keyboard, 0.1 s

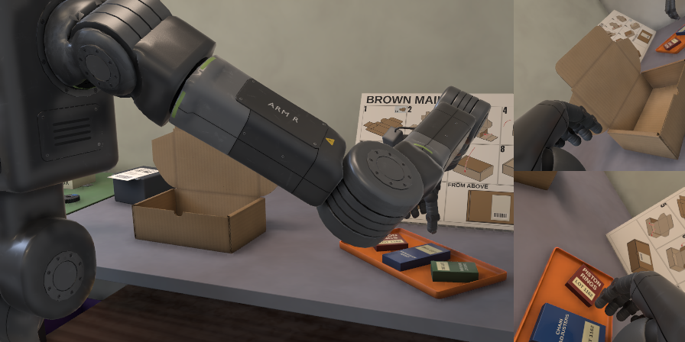R 270 334 1034, 4 100 3, -22 -2 98, 66, tips 15 6 125, 21 88 126, 4 87 125, -13 88 122, -27 86 110. L -382 249 1279, 36 93 11, -89 38 -27, 80, tips 14 1 124, 21 -94 125, 4 -94 125, -13 -94 122, -28 -96 107. Base. Camera 427, -1 22 97, 100 4 0

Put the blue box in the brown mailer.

R> f8 w6 q4 l1
